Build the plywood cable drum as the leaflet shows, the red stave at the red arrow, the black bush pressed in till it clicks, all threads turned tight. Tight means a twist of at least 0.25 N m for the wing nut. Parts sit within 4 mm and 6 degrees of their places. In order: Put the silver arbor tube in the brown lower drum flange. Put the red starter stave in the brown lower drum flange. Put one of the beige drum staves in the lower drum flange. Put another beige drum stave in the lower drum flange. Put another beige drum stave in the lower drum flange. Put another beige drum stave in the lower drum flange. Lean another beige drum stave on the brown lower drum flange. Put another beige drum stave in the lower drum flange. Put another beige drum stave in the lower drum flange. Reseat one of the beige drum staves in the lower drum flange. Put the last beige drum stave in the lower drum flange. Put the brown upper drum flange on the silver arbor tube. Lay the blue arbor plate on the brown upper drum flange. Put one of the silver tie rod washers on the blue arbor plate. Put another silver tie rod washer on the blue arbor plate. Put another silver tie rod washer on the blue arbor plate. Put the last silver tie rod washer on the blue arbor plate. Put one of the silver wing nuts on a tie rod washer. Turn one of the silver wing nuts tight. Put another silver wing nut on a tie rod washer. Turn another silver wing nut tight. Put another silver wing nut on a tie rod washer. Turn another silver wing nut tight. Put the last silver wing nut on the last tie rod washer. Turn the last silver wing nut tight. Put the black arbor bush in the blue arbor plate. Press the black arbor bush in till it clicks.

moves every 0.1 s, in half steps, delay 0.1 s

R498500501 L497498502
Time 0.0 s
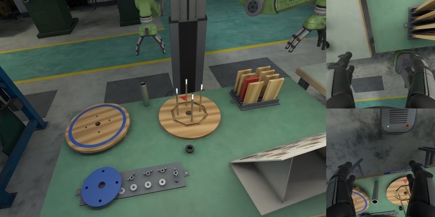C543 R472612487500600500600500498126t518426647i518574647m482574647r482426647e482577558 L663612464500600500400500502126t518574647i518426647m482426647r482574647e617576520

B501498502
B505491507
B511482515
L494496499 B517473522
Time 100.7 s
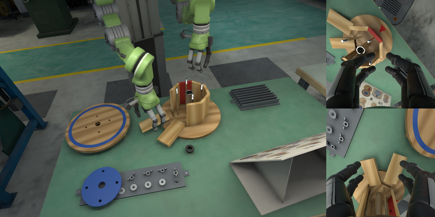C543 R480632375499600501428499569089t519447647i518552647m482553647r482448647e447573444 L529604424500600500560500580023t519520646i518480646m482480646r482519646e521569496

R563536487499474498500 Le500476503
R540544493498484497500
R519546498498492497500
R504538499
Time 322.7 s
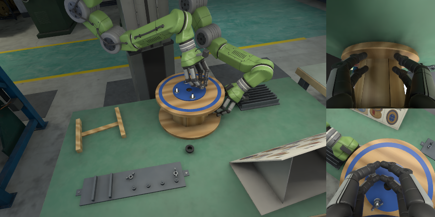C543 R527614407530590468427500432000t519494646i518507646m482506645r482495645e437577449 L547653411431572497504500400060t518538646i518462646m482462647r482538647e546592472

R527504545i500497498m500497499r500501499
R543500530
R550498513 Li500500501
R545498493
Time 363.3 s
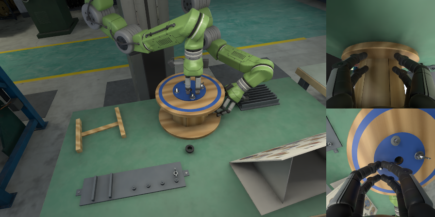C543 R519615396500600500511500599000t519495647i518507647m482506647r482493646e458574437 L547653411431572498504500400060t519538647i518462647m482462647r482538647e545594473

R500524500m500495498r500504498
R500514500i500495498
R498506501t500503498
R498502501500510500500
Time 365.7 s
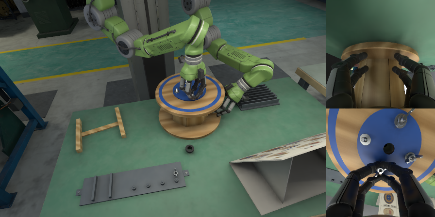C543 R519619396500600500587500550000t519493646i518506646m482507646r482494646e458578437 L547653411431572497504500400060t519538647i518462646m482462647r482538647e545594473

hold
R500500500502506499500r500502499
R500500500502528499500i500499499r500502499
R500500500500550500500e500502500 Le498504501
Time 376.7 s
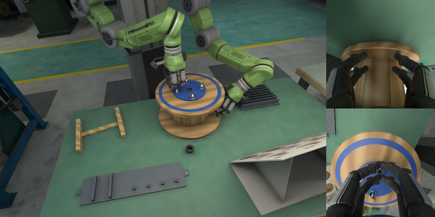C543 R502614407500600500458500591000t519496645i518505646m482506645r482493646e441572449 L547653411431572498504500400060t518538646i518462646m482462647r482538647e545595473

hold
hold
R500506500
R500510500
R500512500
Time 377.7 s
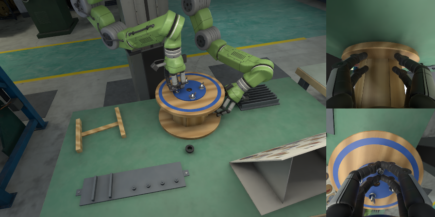C543 R502616407500600500458500591000t518496645i518505646m482506645r482493645e440573449 L547653411431572498504500400060t518538647i518462647m482462647r482538647e545595473

Ri500457463r500542465
Rt500522485i500466475m500467476r500534476
Rt500505496i500489493m500488493r500512493 Lt501500500
Rt500492501i500507500m500506500r500495500
Rt500491501i500509501m500508501r500492501
Rt500492502m500509502r500492502
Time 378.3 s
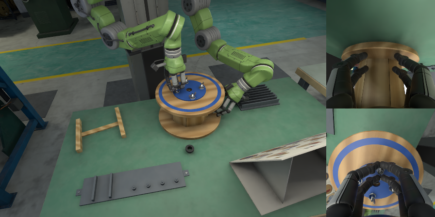C543 R502617407500600500458500591003t519490646i518508645m482510645r482490645e440573449 L547653411431572498504500400060t518538647i518462647m482462647r482538647e545595473

Rm500506501
Rm500502501r500499501 Lt501500500
R500498500m500499500r500501500
R500490500
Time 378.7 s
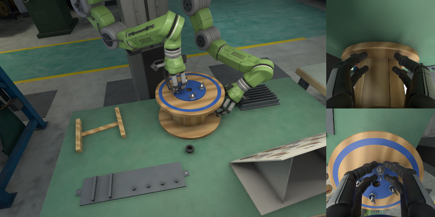C543 R502616407500600500458500591011t519486647i518513646m482515647r482485647e440573449 L547653411431572498504500400060t518538647i518462647m482462647r482538647e545595473

R500480500
R500476500
R500478500
hold
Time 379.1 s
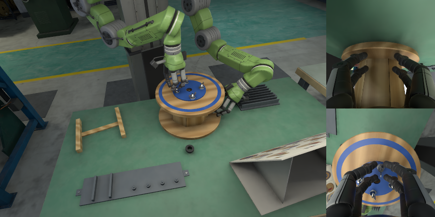C543 R502612407501600500458500591011t519486647i518513646m482514647r482486647e441571449 L547653411431572498504500400060t518538647i518462647m482462647r482538647e545595473

R500496500
R500498500
hold
R498500501500498500500t500503500i500498500m500497500r500504500 Lt501500500
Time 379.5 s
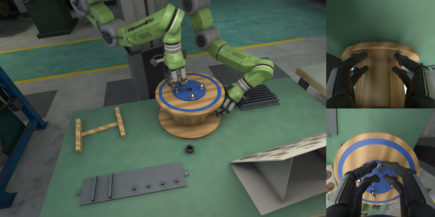C543 R502611407500600500458500591011t519486647i518513646m482514647r482486647e441570449 L547653411431572498504500400060t518538647i518462647m482462647r482538647e545595473

R497498502498490501500t500505500i500495500m500495500r500506500
R495496504497482502500t500505500m500495500r500506500
R495496506494476505500t500505500i500495500m500494500r500506500
R493496508490472507500t500505500i500495500m500494500r500505500
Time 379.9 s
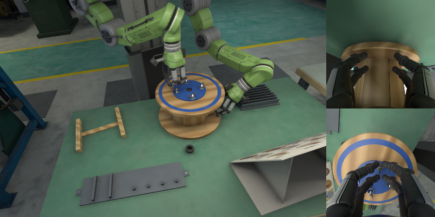C543 R501611407499600498448501586001t519492647i518509647m482509647r482492647e440569450 L547653411431572498504501400060t518538647i518462647m482462647r482538647e545595473

R493494510485468514500t500503500i500498500m500497500r500502500e498514497 Le500488500
R491496512480468520500t500509496i500487494m500486494r500515493e501520494
R496496511477468525500t500521488i500470482m500470481r500532480e502506493 Le498498501
R494496509475470529500t500525485i500465477m500465476r500536475e502494493
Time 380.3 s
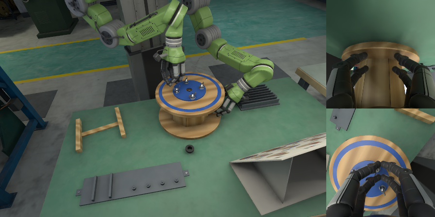C543 R499610409488598483430504571000t519495646i518506646m482506647r482495647e439571449 L547653411431572498504500400060t519538647i518462647m482462647r482538647e545593472

R494496509475474529500t500518490i500474485m500473484r500527484e505488494 Li500501500e500502503
R496498508478480524500t500510494i500485492m500484491r500517491e505486494 Li500501500e498504501
R498498504486488515500t500502498i500495498m500494497r500506497e505494496 Li500501500
Rt500501499i500498499m500497498r500503498
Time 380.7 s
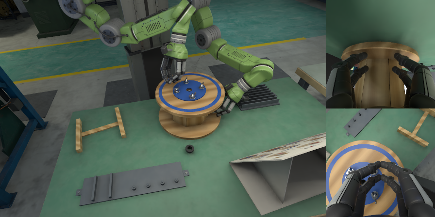C543 R498609410475591466420501559000t519494646i518505646m482506647r482495647e440569448 L547653411431572498504500400060t519538646i518462646m482462647r482538647e545594473

Rt500501499
hold
R498502501m500496498r500504498
R500512503
R500522503 Li500500501
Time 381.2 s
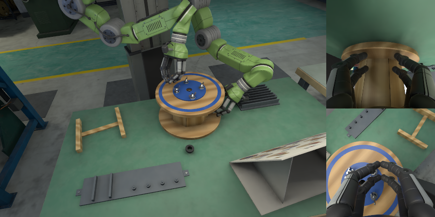C543 R498609410475590465419500559000t519493646i518506646m482507646r482494646e440570448 L547653411431572497504500400060t519538646i518462646m482462647r482538647e545594473

R500524500
R504520499m500497498
R522512499
R538504494r500503498
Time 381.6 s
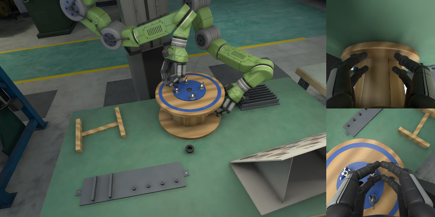C543 R498614410475590465419500559000t519493646i518506646m482507646r482494646e442573447 L547653411431572498504500400060t519538646i518462646m482462647r482538647e545594473

R544500482r500503498
R539498468
R523500457
R506500455e512496493 Le498504501
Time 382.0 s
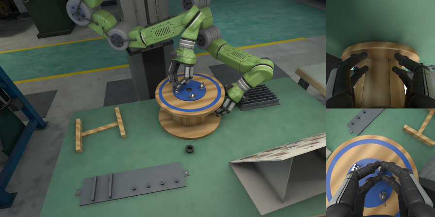C543 R507614406474590466420500559000t519493646i518506646m482508646r482495645e450573445 L547653411431572498504500400060t519538647i518462646m482462647r482538647e545594473

R485500464
R468500474 Lt500499500
R456500491
R449500506
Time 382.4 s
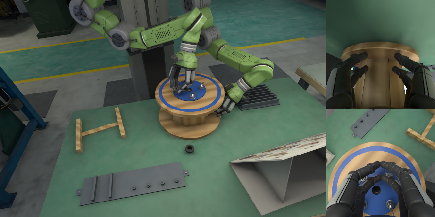C543 R504614399475591466420500559000t519493646i518506646m482506645r482494646e447573446 L547653411431572498504500400060t518538647i518462646m482462647r482538647e545594473

R451504525
R462506539
R481506547m500501501r500505498
R503500543t500503499
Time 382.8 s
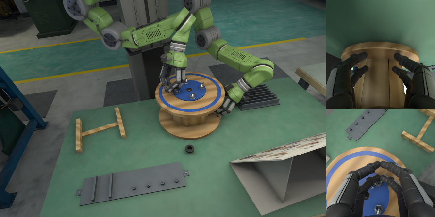C543 R495614405475590465419501559000t519493646i518506646m482505645r482493646e438572448 L547653411431572498504501400060t518538646i518462646m482462647r482538647e545594473

R524500535
R540502523r500505498
R548502507m500499499 Lt501500501i500501501
R548502484
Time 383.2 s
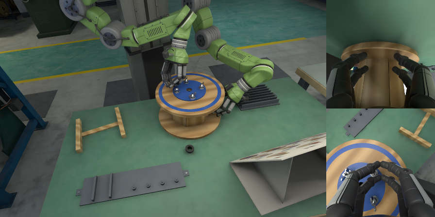C543 R500614410475590465420501559000t519493646i518506646m482508646r482496645e444571447 L547653411431572498504501400060t518538646i518462647m482462647r482538647e545594473

R539500465 Lt501500500
R523500455
R502500456
R482500463r500501499
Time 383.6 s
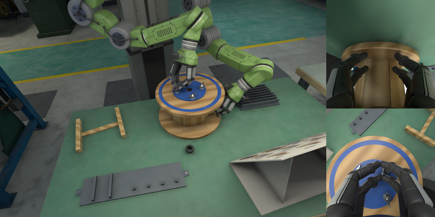C543 R507614403474590466420500559000t519493646i518506646m482509646r482495645e451572445 L547653411431572498504501400060t518538647i518462647m482462647r482538647e545594473

R465500477
R454500492m500497499
R450502510r500503499
R452504526
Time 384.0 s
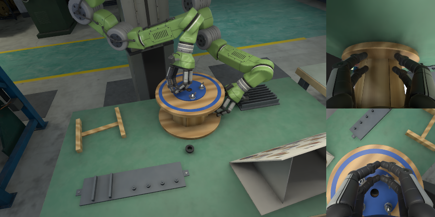C543 R501614399475591466420501559000t519493646i518506646m482504644r482492646e444573447 L547653411431572498504501400060t518538647i518462647m482462647r482538647e545594473

R465506539m500502501
R482506546
R507500542
R527500535
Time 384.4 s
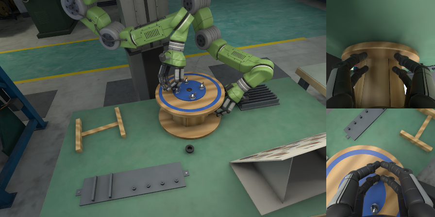C543 R495614407475590465419501559000t519493646i518506646m482506645r482491646e438572448 L547653411431572498504501400060t518538646i518462647m482462647r482538647e545594473

R542500519m500499500
R547502502 Lt501500501
R547502479
R539502465
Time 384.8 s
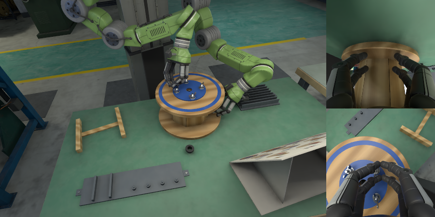C543 R503614409475590465419500559000t519493646i518506646m482509646r482496644e447572446 L547653411431572498504500400060t519538647i518462647m482462647r482538647e545594473

R522500456
R502500456 Li500499500
R479498463
R465498477 Lt501500500
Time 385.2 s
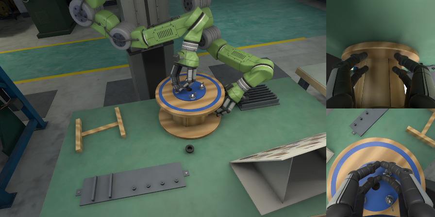C543 R507614401475591466420500559000t519493646i518506646m482508646r482495645e450573445 L547653411431572497504500400059t519538647i518462647m482462647r482538647e545594473

R454500495
R448504511
R455504529m500501500
R466506541 Lt501500500
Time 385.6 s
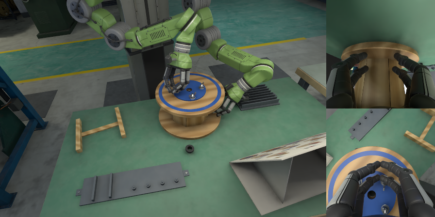C543 R498614401476591465419501559000t519493646i518506646m482503644r482491646e441573448 L547653411431572497504500400060t519538647i518462646m482462647r482538647e545594473

R487504545
R507502542
R527500532m500499500 Li500501501
R542502519 Lt500501500
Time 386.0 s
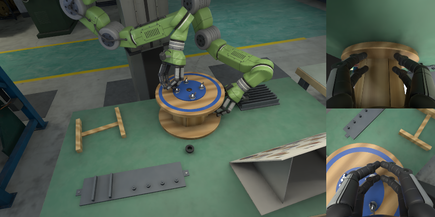C543 R496614409475590465419501559000t519493646i518506646m482506645r482493646e439572448 L547653411431572497504500400060t519537647i518461646m482462647r482538647e545594473

R549502498
R547502479
R535500463
R522498456
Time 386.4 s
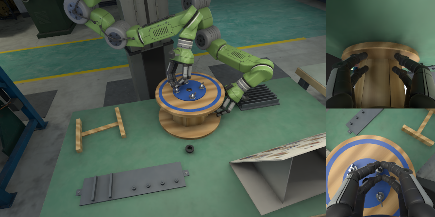C543 R506614407474590466420500559000t519493646i518506646m482509646r482496644e449572446 L547653411431572498504500400060t518539647i518463646m482462647r482538647e545594473

R499500458
R479500463 Lt501500500
R461500479
R452500496
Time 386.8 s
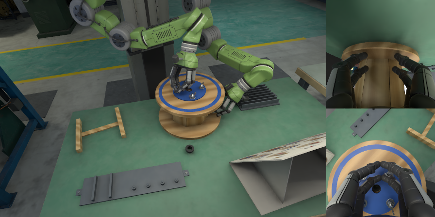C543 R505614399475591466420500559000t519493646i518506646m482507645r482494645e448573445 L547653411431572498504501400060t518538646i518462647m482462647r482538647e545594473

R451502515
R456504531 Lt501500500
R471504542 Li500500501
R489504546
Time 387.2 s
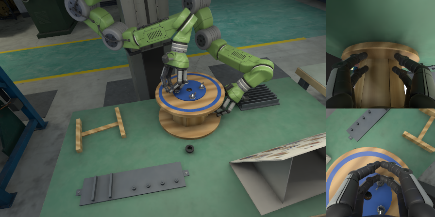C543 R496614403475591465419501559000t519493646i518506646m482506645r482492646e439573448 L547653411431572498504501400060t518538646i518462646m482462647r482538647e545594473

R511502542 Li500500501
R529502531
R542502513 Lt501500501
R548502497
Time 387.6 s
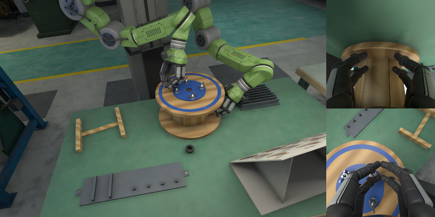C543 R499614410475590465420501559000t519493646i518506646m482508646r482495645e442572447 L547653411431572498504501400060t518538646i518462647m482462647r482538647e545594472

R546500478t500502499
R536500465
R521500471
hold
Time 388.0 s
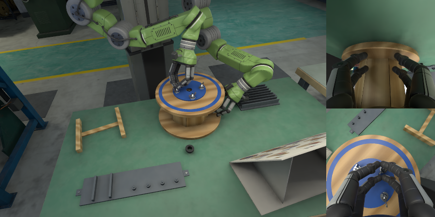C543 R507614405474590466420500559000t519493646i518506646m482509646r482495645e450572445 L547653411431572497504500400059t519538647i518462647m482462647r482538647e545594473

hold
hold
R484502512513500490500
R471504522528500481500m500495498r500502499
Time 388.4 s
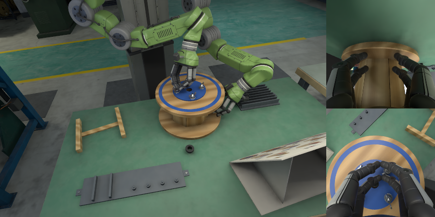C543 R507615405475591466419500559000t519493646i518506646m482509646r482495645e448573446 L547653411431572498504500400059t519538647i518462647m482462647r482538647e545594473

R474510515539500473500
R484512499540500470500 Lt501500500
R492512493533500475500
R498512494522500483500 Li500499500
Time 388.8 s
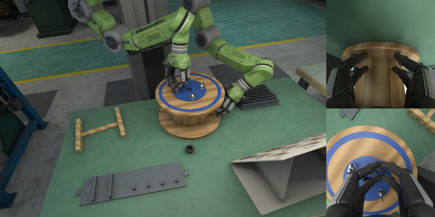C543 R503617408495600492419501559000t519493646i518506646m482508646r482495645e442577448 L547653411431572498504500400059t519538647i518462647m482462647r482538647e545594473

R500510497511500492500 Lt500500499
R500506500505504496500
R500500500500532500500e500500500 Lt500501500
R498500501500564500500t500503499 Li500500501
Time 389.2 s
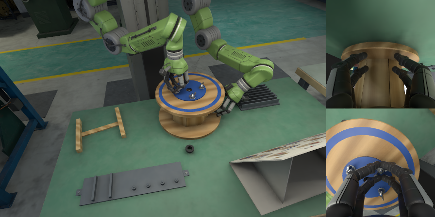C543 R503619407501600500421501562000t519493646i518506646m482508646r482495645e442578448 L547653411431572498504501400060t518538646i518462646m482462647r482538647e545594473

R498500501500580500500e500496500 Le498502501
R500500500500580500500
R500500500500574500500e500498500
R500500500500568500500
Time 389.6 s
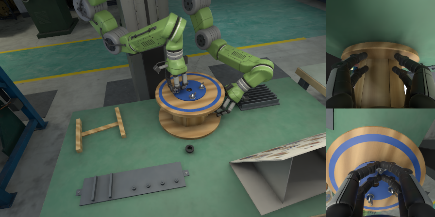C543 R503619407500600499466501594000t519493646i518506646m482508646r482495645e442579448 L547653411431572498504501400060t518538646i518462646m482462647r482538647e545594473

R500500500500566500500e500496500 Lt501500501e498502501
R500500500500564500500
R498500501500564500500e500496500 Le498504501
R500500500500560500500
